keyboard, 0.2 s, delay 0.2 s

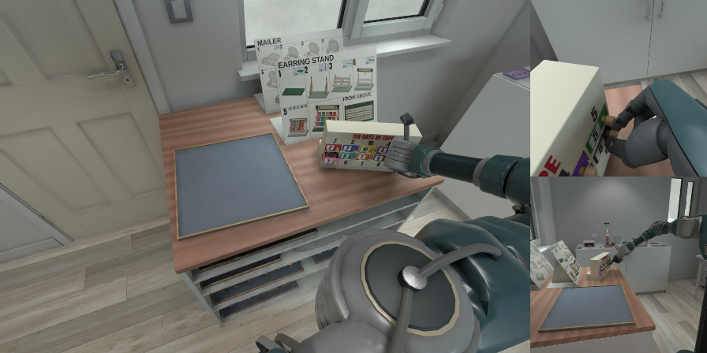R 452 534 546, 6 77 64, 100 0 -10, 0, tips 15 35 124, 16 55 125, 6 44 64, -9 41 57, -22 41 52. Base. Head -50 48. Camera 1421, 0 74 67, 100 0 0

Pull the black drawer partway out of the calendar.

> a1 s3 middle 0 1 0 little 0 1 -1
